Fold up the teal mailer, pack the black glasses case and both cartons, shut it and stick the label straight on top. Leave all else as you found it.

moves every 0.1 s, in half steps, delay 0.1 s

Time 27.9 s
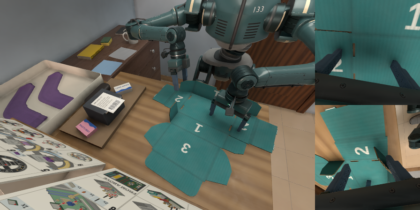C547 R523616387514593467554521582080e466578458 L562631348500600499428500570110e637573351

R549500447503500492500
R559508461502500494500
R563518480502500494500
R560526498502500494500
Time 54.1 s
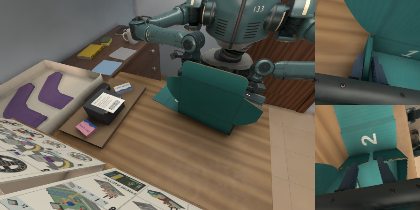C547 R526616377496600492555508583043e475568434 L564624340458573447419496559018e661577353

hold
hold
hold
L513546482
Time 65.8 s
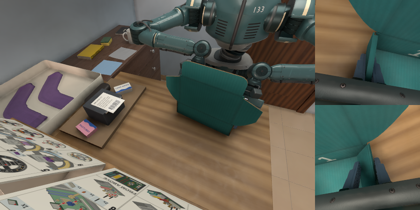C547 R523622369467580451417500556022e476573434 L565627339464578449418500558009e658577352

hold
R488506499
hold
hold
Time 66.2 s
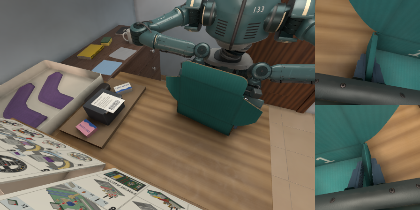C547 R522622370465577447417501556018e475573434 L565627339464578449418500557009e658577352

hold
hold
R488504499500502503500
hold
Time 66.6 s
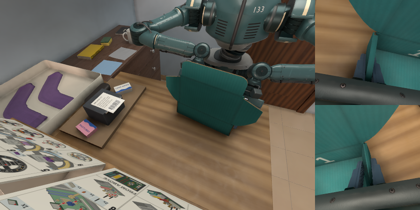C547 R522622370465577447417501556018e475573434 L565627339464578449418500557009e658577352

hold
hold
hold
hold
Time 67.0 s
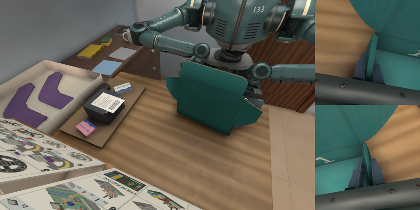C547 R522622370465577447417501556017e475573435 L565627339464578449418500557009e658577352

hold
hold
hold
hold
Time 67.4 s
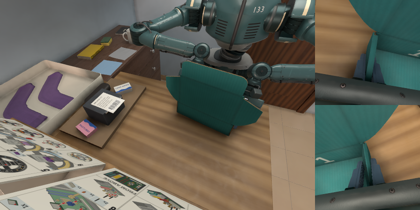C547 R522622370465577447417501556017e475573435 L565627339464578449418500557009e658577352

R491512499
R493518500
R493518500
R494514501504502501492
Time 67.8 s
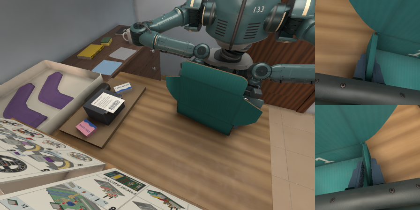C547 R522623369464576446417501556017e475574434 L565627339464578449418500557009e658577352

R493506503
R496498502
R496494502
R494494501
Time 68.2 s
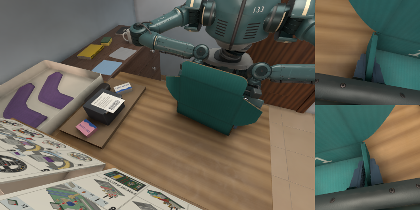C547 R521623370464577447417500556013e475573435 L565627339464578449418500558009e658577352

R494496501502502501496
hold
R496498499499502502497
R496498499499502502497
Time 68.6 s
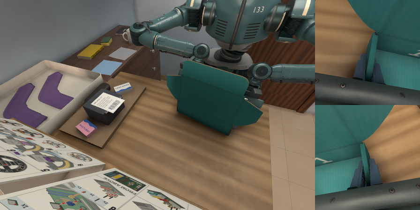C547 R521623370464577447418500557011e475573435 L564627339463578450419499558009e658577352

hold
R496500499502500501500
hold
hold
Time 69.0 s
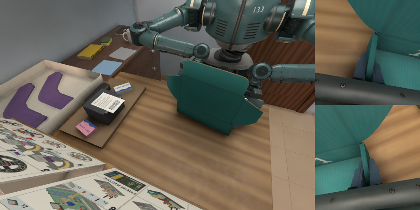C547 R521623370464577447417500556010e475573435 L564627339463578450418499558009e658577352

hold
hold
R497498498
hold
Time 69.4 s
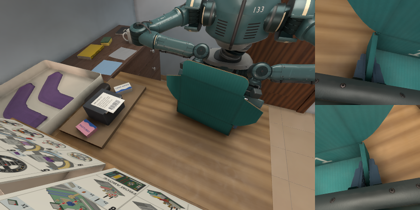C547 R521623370464577447417500556009e475573435 L564627339463578450418499558009e658577352

hold
hold
hold
hold
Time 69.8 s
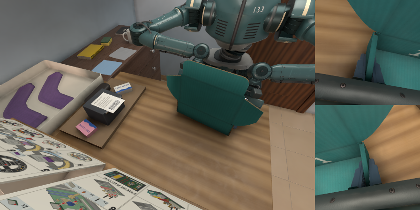C547 R521623370464577447417500556009e475573435 L565627339463578450418499558009e658577352

R497506498
R497514498500502500504
R494520498
R494524498
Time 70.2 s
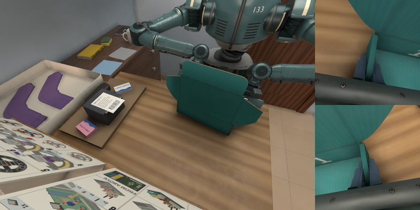C547 R521624370464577447418500557013e475574435 L565627339464578449418500558009e658577352

R493526500
R493528503
R491536503502500501496
R489540505
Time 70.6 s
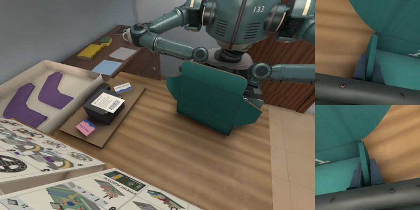C547 R521627370464577447418501557013e475575435 L565627339464578449418500558009e658577352

R488540504
hold
hold
R492516501502500504496
R497496498
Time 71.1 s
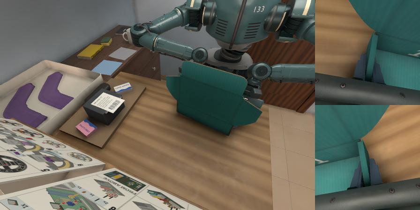C547 R521627370465577447418501557011e475575436 L565627339464578449418500558009e658577352

R498490496
R499488494497500505500
R498494496497502505497
hold
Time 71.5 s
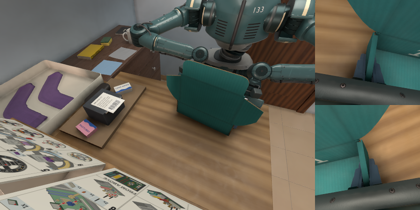C547 R521626370464578448418500557009e475575435 L565627339463578449418499558009e658577352

hold
R494512498
R492526501
R491532503
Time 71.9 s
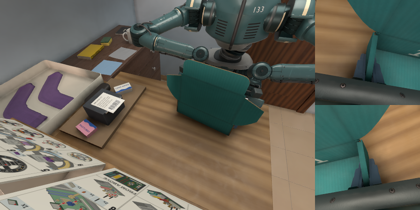C547 R521627370465578448417500557009e475575435 L565627339464578449418500557009e658577352

R488536504
R487538505
R487540505
hold
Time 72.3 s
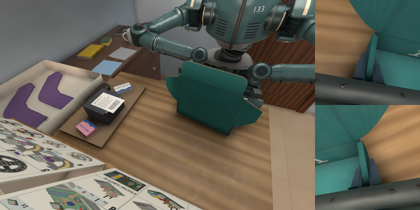C547 R521627370465578448418501557009e475575436 L565627339464578449418500557009e658577352

hold
hold
hold
hold
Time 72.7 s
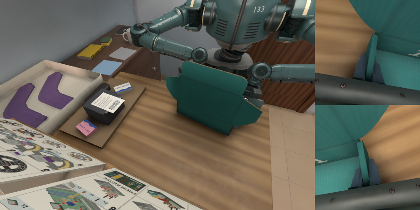C547 R521627370465578448418501557009e475575436 L565627339464578449418500557009e658577352

hold
hold
hold
hold
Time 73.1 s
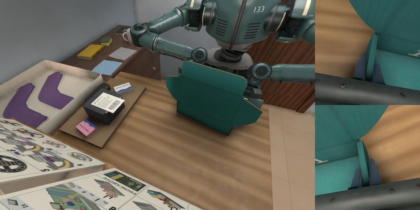C547 R521627370465578448418501557009e475575436 L565627339464578449418500557009e658577352

hold
R487540505
hold
hold
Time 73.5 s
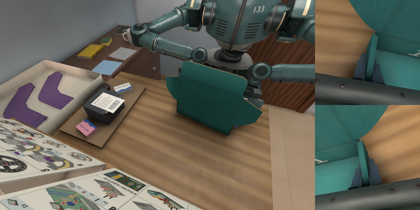C547 R521627370465578448418501557009e475575436 L565627339464578449418500557009e658577352

R487540505499502504505
R485540507498502506503
R485540507
hold
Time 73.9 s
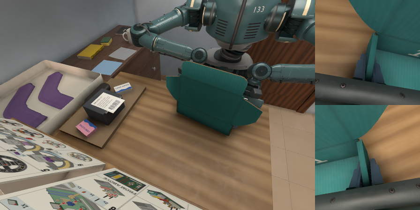C547 R520628370465578448418501557012e475575436 L565627339464578449418500557009e658577352

hold
R487540505
hold
hold
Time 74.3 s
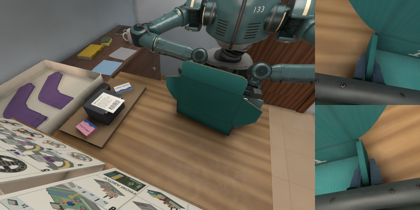C547 R520628370465578449418501558012e475576436 L565627339464578449418500557009e658577352

hold
R485540507500498510506
R484542506503498517500
R484546506503500519500
